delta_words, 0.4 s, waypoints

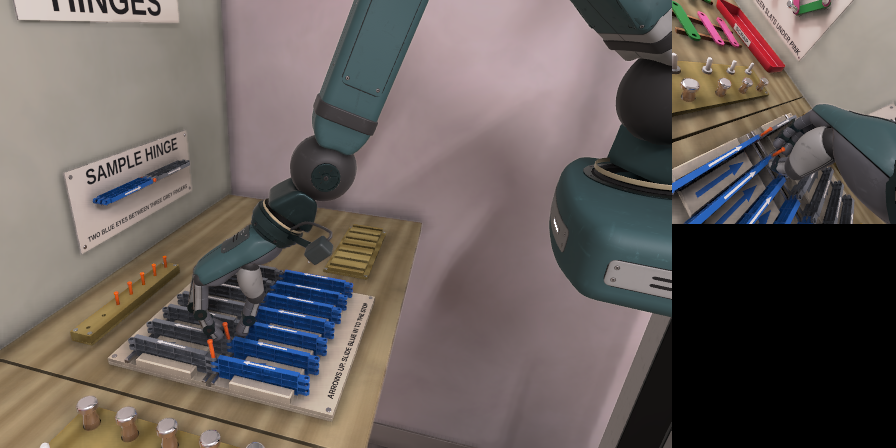R -120 358 466, 0 100 0, -99 0 -10, 15, tips 15 32 125, 24 62 125, 7 62 125. Base. Camera 414, 2 41 91, 100 -4 0

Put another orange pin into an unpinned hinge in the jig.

R left 6 up 19 away 3 tipaway 0 open 1t500500500i500500500m500500500 B500500500
